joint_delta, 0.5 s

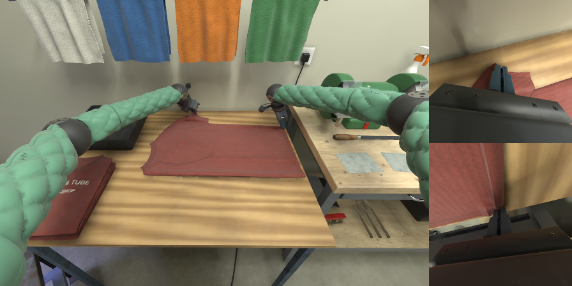R joints 86 32 -106 64 74 -81 -53, 993 -362 806, 5 -37 -93, 100 1 5, 4. L joints 74 23 -83 57 72 -46 8, 1113 116 821, 52 -27 -81, -47 -88 0, 3. Torso joints 666. Base. Head 0 41. Camera 153 -1 1432, 75 0 -67, 0 -100 0

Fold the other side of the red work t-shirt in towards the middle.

R515535501570467520552496 L522556483634400476688497 B500500500 E501500
